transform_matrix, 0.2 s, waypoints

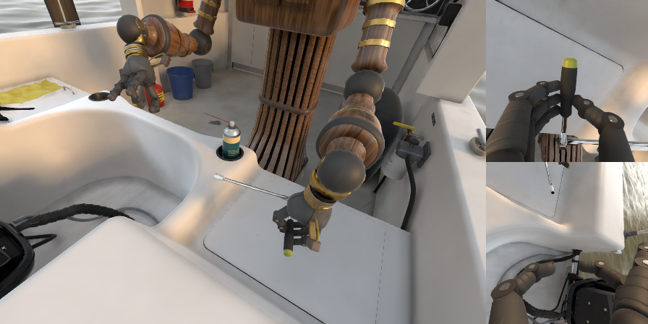R 525 -190 735, 44 57 -70, 74 20 64, 32, tips 0 -26 129, 23 103 129, 0 24 130, -23 103 129. L 536 274 565, -5 -20 -98, 33 -93 17, 13, tips 0 15 144, 23 -17 146, 0 -15 146, -23 -16 146. Camera 889 308 1041, -68 -35 -64, -51 86 7
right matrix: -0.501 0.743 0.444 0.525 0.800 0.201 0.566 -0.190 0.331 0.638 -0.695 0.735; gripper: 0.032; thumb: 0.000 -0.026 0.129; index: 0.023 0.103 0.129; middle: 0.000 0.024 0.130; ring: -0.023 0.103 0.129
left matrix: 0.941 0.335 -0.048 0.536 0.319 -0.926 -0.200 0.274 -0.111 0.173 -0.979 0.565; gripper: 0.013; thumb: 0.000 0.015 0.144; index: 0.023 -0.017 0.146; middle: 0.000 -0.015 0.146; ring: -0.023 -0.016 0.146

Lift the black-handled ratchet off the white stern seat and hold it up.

right matrix: -0.701 0.568 0.432 0.529 0.700 0.431 0.570 -0.163 0.138 0.701 -0.699 0.744; gripper: 0.031; index: 0.023 0.102 0.129; ring: -0.023 0.102 0.129
left matrix: 0.830 0.553 -0.066 0.514 0.495 -0.787 -0.367 0.208 -0.255 0.272 -0.928 0.601; gripper: 0.000; thumb: 0.000 -0.017 0.123; index: 0.023 0.001 0.139; middle: 0.000 0.005 0.138; ring: -0.023 0.002 0.138
